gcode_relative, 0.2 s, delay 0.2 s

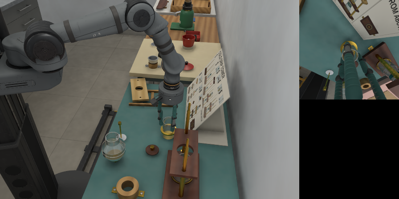R 559 -82 817, 0 0 -100, 93 -36 -1, 54. Base. Camera 308 -861 1564, 16 78 -60, 98 -21 0

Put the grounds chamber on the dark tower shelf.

G91 G1 X-0.4 Y-1.0 Z14.4 A0.0 B0.0 C0.0 S45.9
